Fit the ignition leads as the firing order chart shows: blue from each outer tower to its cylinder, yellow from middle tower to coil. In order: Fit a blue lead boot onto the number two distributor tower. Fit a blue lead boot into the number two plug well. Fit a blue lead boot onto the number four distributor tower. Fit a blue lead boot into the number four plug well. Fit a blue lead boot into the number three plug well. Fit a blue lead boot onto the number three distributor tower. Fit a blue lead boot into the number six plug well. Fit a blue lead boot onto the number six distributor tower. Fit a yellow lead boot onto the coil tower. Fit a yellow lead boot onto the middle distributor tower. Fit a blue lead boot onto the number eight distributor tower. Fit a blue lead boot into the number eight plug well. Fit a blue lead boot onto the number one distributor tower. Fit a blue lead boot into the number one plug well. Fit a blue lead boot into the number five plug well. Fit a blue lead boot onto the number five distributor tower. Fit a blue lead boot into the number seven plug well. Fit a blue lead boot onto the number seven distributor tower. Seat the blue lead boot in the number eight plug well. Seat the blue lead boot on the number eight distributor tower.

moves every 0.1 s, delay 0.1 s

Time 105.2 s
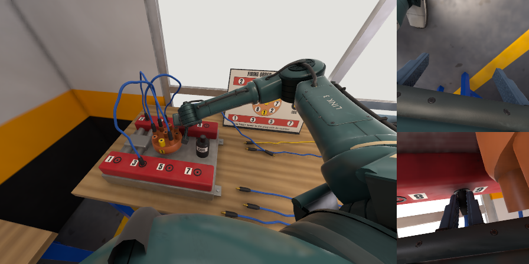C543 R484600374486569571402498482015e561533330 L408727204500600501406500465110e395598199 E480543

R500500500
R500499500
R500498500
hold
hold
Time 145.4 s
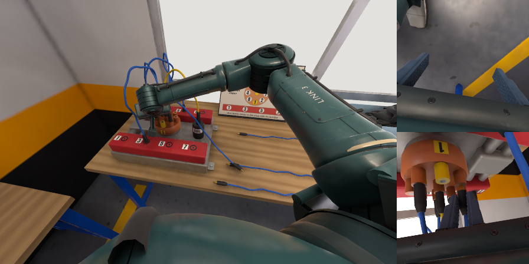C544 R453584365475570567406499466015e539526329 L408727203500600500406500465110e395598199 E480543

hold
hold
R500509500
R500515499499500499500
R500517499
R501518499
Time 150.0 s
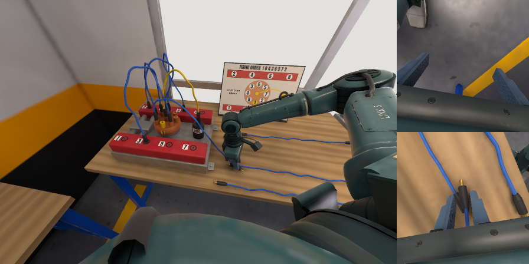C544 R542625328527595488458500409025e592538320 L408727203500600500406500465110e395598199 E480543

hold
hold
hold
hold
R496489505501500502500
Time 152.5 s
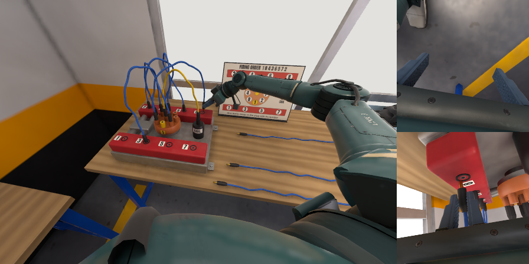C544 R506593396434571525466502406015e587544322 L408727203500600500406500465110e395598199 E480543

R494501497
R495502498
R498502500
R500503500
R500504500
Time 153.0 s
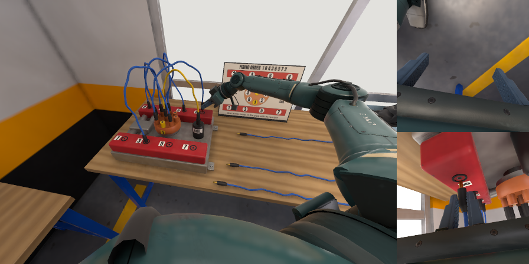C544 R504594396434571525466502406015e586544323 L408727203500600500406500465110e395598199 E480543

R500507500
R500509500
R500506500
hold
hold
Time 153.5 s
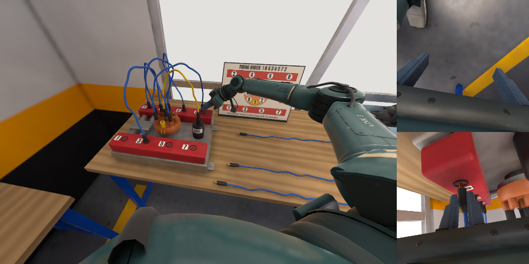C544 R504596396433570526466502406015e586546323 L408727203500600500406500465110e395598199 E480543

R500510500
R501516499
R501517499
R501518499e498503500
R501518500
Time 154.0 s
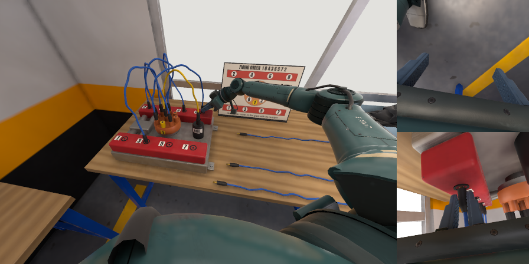C544 R504599396432569526466502406015e586547323 L408727204500600501406500465110e395598200 E480543

R501513499
R500507500
R500501500
R500499500
hold
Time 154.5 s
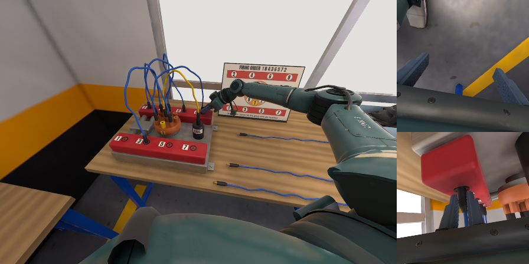C544 R504599396433570525466501406015e586547323 L408727203500600500406500465110e396598199 E480543

hold
R500499500500500500512
hold
hold
hold
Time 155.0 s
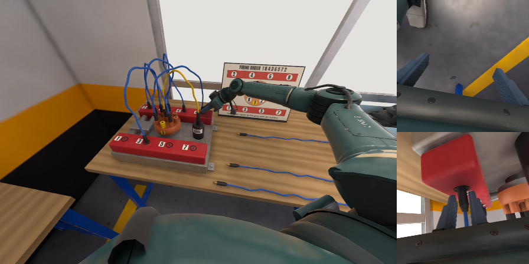C544 R504599396433570525466501406027e585547323 L408727203500600500406500465110e396598199 E480543

R506494497
R518481493
R524479485495504501500
R521488474486511503500
R516500466480516505500e526490483
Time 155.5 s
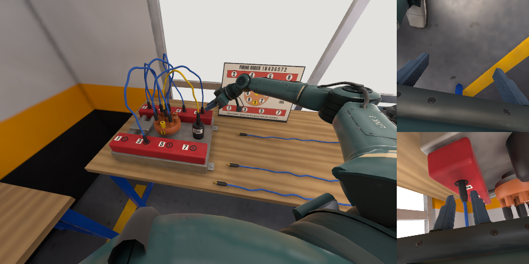C544 R510593392434571525463499407027e592544319 L408727203500600500406500465110e396598199 E480543

R512508463477518506500e524493483
R509512463477519506503e521496484
R508513463476520505500
R507512465476520506500
R506512468477519506500
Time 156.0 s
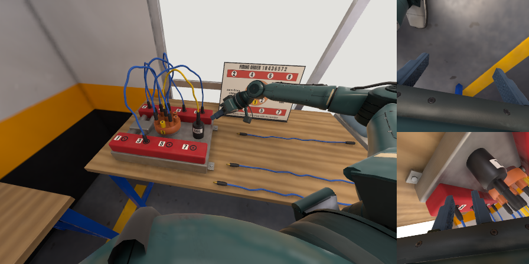C544 R518597371435574517434456439030e607540308 L408727203500600500406500465110e395598199 E480543

R506512469477520506500
R506511471477520506500
R506510472477520506500
R506509472477520506500
R505508473477520506500
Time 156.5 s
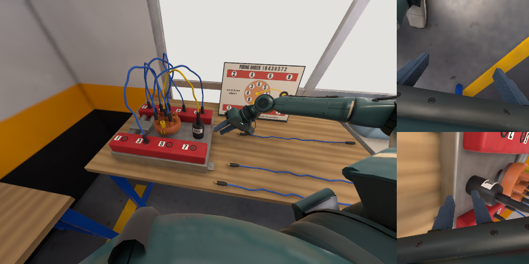C544 R521602355432573512426434486030e613541302 L408727203500600500406500465110e395598199 E480543

R505509473477520506500
R506509474477520506500
R506508475477520507500
R505507474478521507500
R505508474478520506500
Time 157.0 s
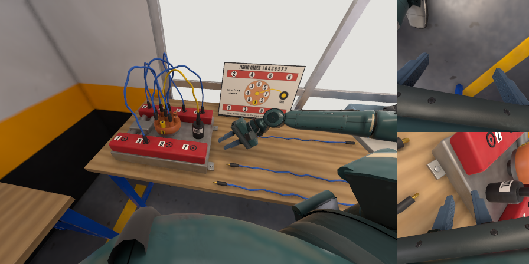C544 R524607341428569508440433544030e619542293 L408727203500600500406500465110e395598199 E480543

R505508474477520506500
R506508473477520507500
R506508473478520507500
R506509473478521507500
R505511472478520507500
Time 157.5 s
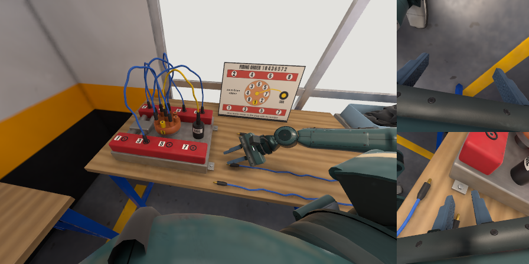C544 R527611325423563509477460589030e625542280 L408727203500600500406500465110e395598199 E480543

R505511471478520507500e505499481
R504513472479519506500e504500483
R502514473481517506500
R501511480487512504500
R501506491494506501500
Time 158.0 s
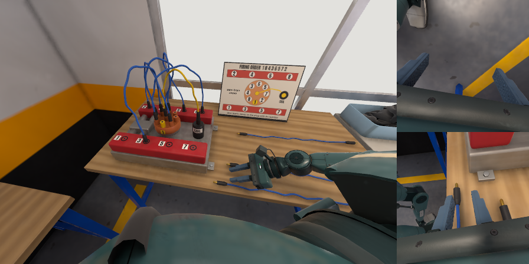C544 R529617311420558513512494599030e627542273 L408727203500600500406500465110e395598199 E480543

R501502498
R500501500500499500500
R500500500
hold
hold
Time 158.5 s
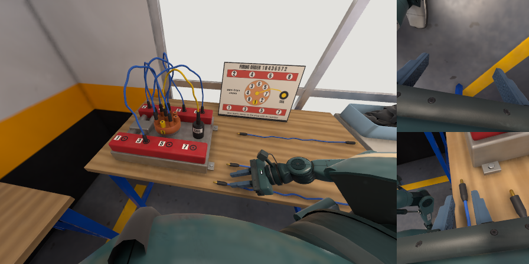C544 R529618308420558514517500599030e627542272 L408727203500600500406500465110e395598199 E480543

Re499499503
Re500497505
Re500496506
hold
Re499495505 Le499500500
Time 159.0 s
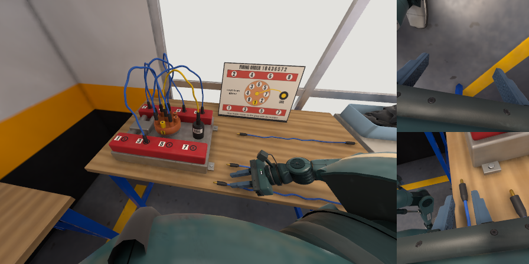C544 R529619308420558514517500599030e627541274 L408727203500600500406500465110e395598199 E480543

hold
Re499496504 Le499500501
R500499501
Re499496504 Le500499500
R499501501500500500495
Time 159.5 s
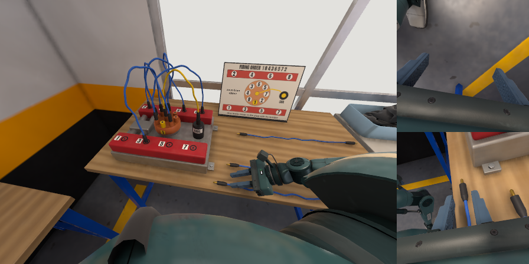C544 R529619308419558514517500599030e626538276 L408727203500600500406500465110e395598199 E480543

R492508501500499501500
R484513503501498501500
R484513502
R488511501500499500500
R490510501
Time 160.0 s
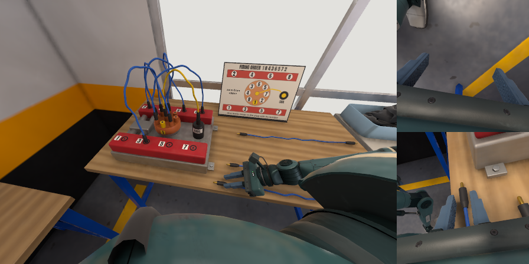C544 R523624309419557512514500599025e623545284 L408727203500600500406500465110e395598199 E480543

R490510502500500501500
R491509501500500501475
R495505500
R498501501
hold
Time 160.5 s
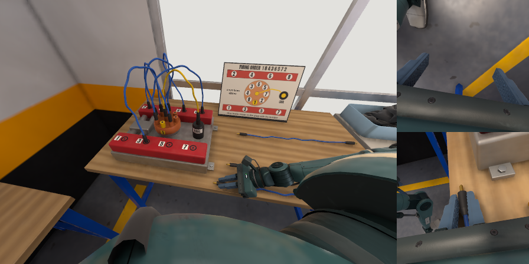C544 R519627310418556512514500599015e621550287 L408727203500600500406500465110e395598199 E480543

hold
hold
R498496501
R496492501500499499500
R494489500500498499500
R494488501501498500500
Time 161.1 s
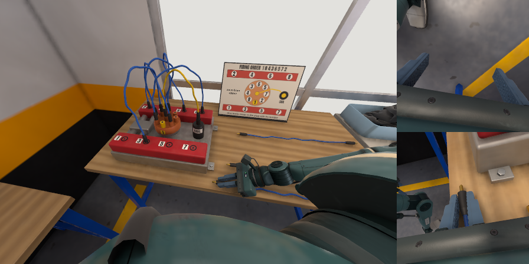C544 R518625310418556511513499599015e621547288 L408727203500600500406500465110e395598199 E480543

R495489500
R494490500500498499500
R489491501502495498500e491489518
R487493502503493497500e487489523
R487495502503492496500e487490521
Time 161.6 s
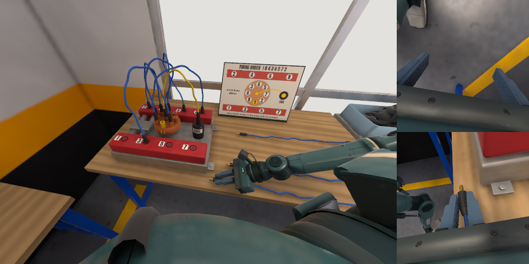C544 R515620310419557508508497600015e619544293 L408727203500600500406500465110e395598199 E480543

R487495502503492496500e489494517
R487496502504493496500e490498514
R487496502504494497500e492501511 Le498501499
R479492503506490495500e486502517 Le501500499
R467486506510483491500e474500529 Le503499499
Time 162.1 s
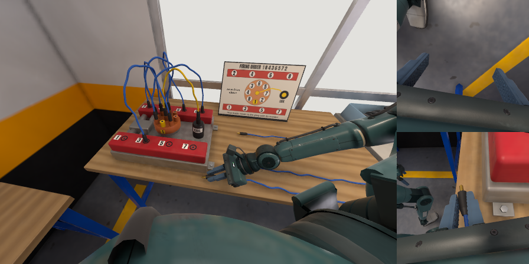C544 R507617311423563500492489599015e611540304 L408726203500600500406500465110e395597199 E480543

R459480510514479489500e465499535 Le503500499
R457476512516478489500e459494535
R460474514517479489500e454483533
R462471516518480489500
R466471518519481488500
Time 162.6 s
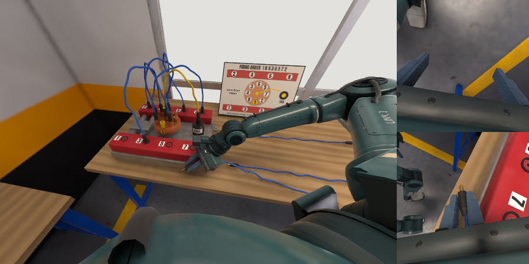C544 R486606317439579493451469581015e587535322 L408727203500600500406500465110e395598199 E480543

R469471521520482487500
R472471523520483487500
R475472525520483487500e455470505
R477473528520484486500e457471501
R480475530521485485500e458473497
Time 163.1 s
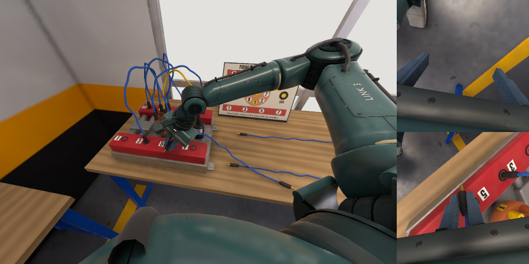C544 R471592329459591507422461548015e566521327 L408727203500600500406500465110e395598199 E480543

R483478532521486485500e461477495
R485480534521486484500e463482494
R488485536521487483500e464486493
R491490537521487483500e466489492
R493496534519488483500e469493492
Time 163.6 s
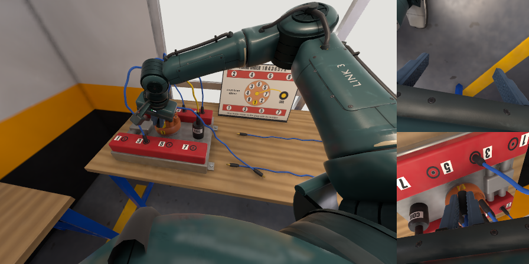C544 R461580349483591538403479507015e541509324 L408727203500600500406500465110e395598199 E480543

R496505529517490484500
R498508521513493488500
R500505509506497495500
hold
R501500499500500500500
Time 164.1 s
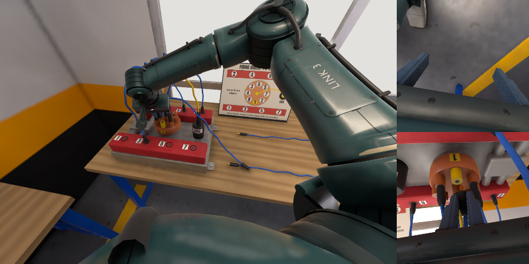C544 R460581360495582557400500491015e533509322 L408727203500600500406500465110e395598199 E480543

hold
R500500500
hold
hold
R501502500
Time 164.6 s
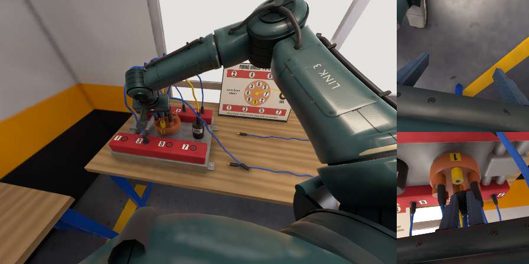C544 R460581360495582557400500491015e533509322 L408727203500600500406500465110e395598199 E480543

R503504501
R504505501
R502505500
R500506500
R500509500
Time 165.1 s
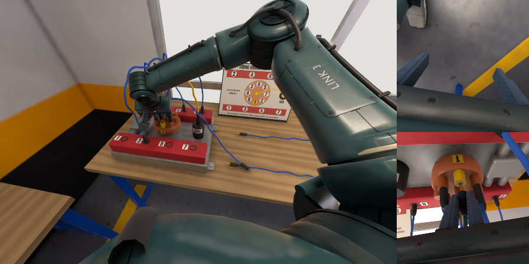C544 R461583360495582556400500491015e533510323 L408727203500600500406500465110e395598199 E480543

R501507500
R500504500
hold
hold
R500509500
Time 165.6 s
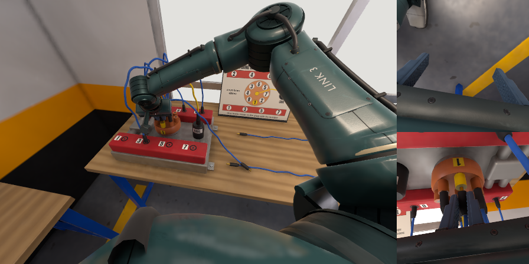C544 R461585361495582557400500491015e533511323 L408727203500600500406500465110e395598199 E480543

R500515499
R500517499
R500517499
R500515499
R500513499
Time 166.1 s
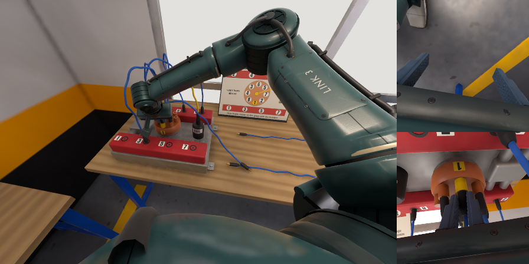C544 R461588361495581558400499491015e532513324 L408727204500600501406500465110e395598199 E480543

R500506500e499500500
R500500500e500497499
R500499500
hold
hold
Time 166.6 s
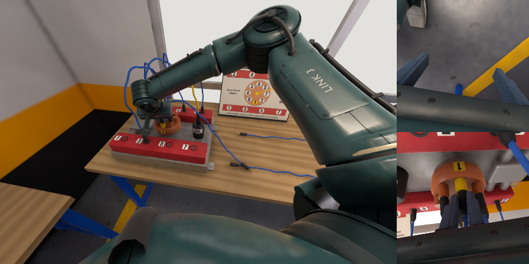C544 R461588360495582557400500491015e532512323 L408727203500600500406500465110e395598198 E480543

hold
R500499500500500500512
hold
hold
hold
R500493495
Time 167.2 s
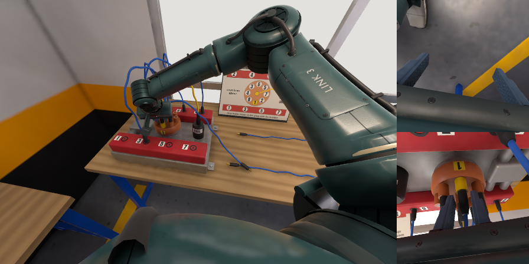C544 R461588360495582557400500491027e532512323 L408727203500600500406500465110e395598199 E480543

R501481487
R509479481498496503500
R524487480496490507500
R537500482494485509500e564495504
R544513483493482507500e570505502
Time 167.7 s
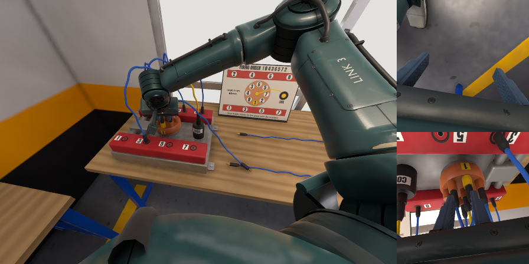C544 R470581351480584550403491478027e551506323 L408727203500600500406500465110e395598199 E480543

R547519483492480503504e569513498
R549521482492479499500e564515492
R550520481491479495500e556517489
R551520480491479491500e550522488
R553520480490479486500e539519488
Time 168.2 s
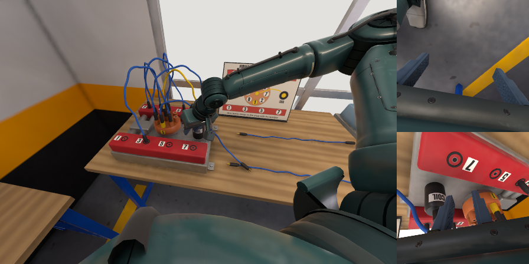C544 R497591341469592525418488444031e585515319 L408727203500600500406500465110e395598199 E480543

R554520481489480483500e532517488
R556520482489482481500e524517490
R558520483488483480500e519518492
R557521485488485479500e512515495
R556523487488486478500e510517497
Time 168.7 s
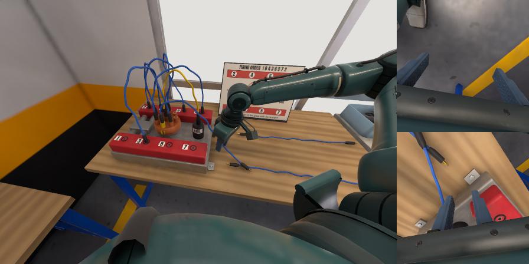C544 R525601332494600501437497422031e597523314 L408727203500600500406500465110e395598199 E480543

R550522489489489480500e504517500
R539521492491492484500
R525515495494495490500
R510507499
R503502500500500498500
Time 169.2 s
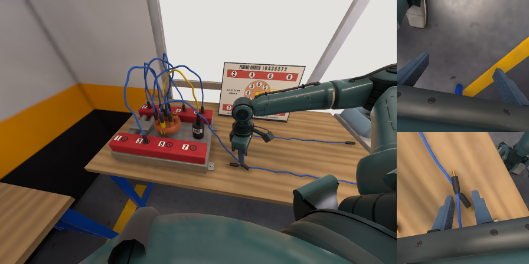C544 R546611328522597486450499413031e600530313 L408727203500600500406500465110e395598199 E480543

R500500500500500499500
hold
hold
R506512503498500496494e497510504
R512524504497500493500e492515508
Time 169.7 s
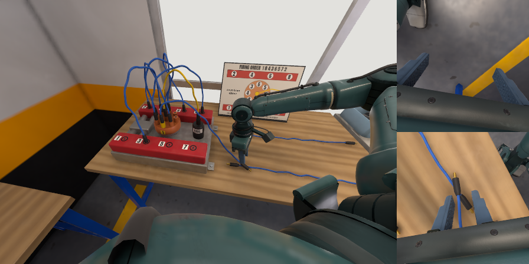C544 R546611328523596486450500413031e600530314 L408727203500600500406500465110e395598199 E480543

R513529502496501493500
R511528501498500495500
R509524499499500497500e499514502
R506517498500500499475e503514499
R503509498e503509498
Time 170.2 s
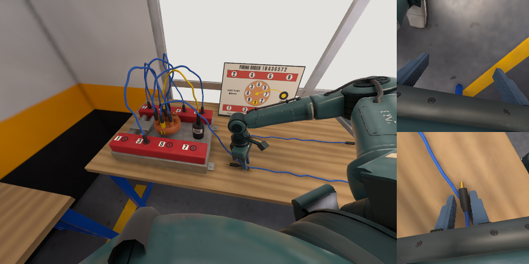C544 R552626329533593482450500413016e597540317 L408727203500600500406500465110e395598199 E480543

hold
hold
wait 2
R494487499500501502500
R484474496500502505500
R467473489501504510500
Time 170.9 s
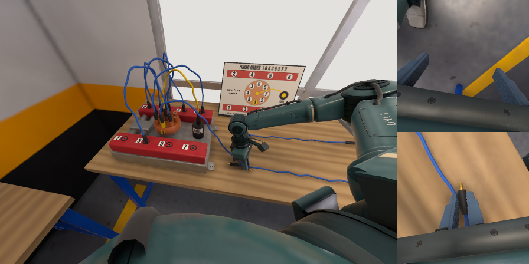C544 R551625328531593482450500414015e597539316 L408727203500600500406500465110e395598198 E480543

R452479482503506514500
R444483480504508516500e491495506
R443485481504509517500e487494508
R441485483506510517500
R441486487507510517500
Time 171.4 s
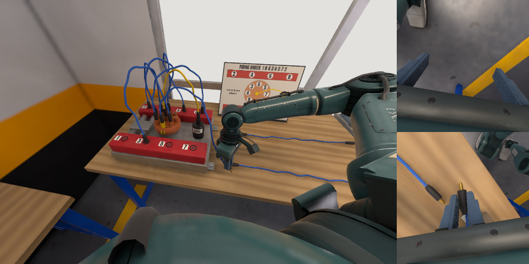C544 R523613319502599487439490421015e593536319 L408727203500600500406500465110e395598199 E480543

R440486492509511517500
R439485497511513516500
R440485503513513515500
R440484510514512513500e457496516
R442483515515512511500e450494514
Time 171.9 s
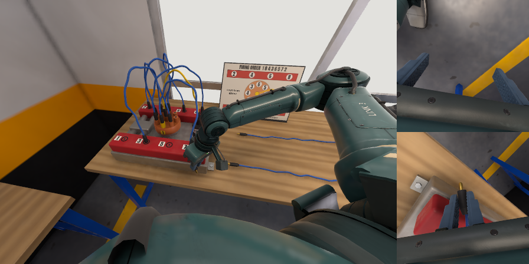C544 R490605316472596510427486434015e575536327 L408727203500600500406500465110e395598199 E480543

R444482518516511510500
R445482520516509508500
R446482522516508506500
R447483523516507504500
R447484523515506503500e447494495
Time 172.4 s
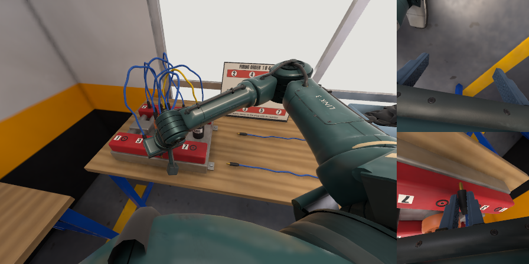C544 R462595325463584539418490444015e551534331 L408727203500600500406500465110e395598198 E480543

R447486524514504503500e449495491
R447488525512503503500e451500488
R449494526509503502500e455504486
R451500527507502501500e458506484
R462507526
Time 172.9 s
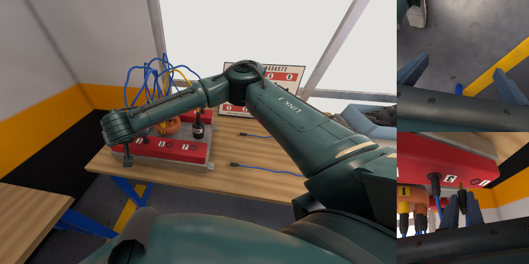C544 R430589339463570561413498450015e519534323 L408727203500600500406500465110e395598199 E480543

R476512523
R490509515501499500500
R498504506
hold
hold
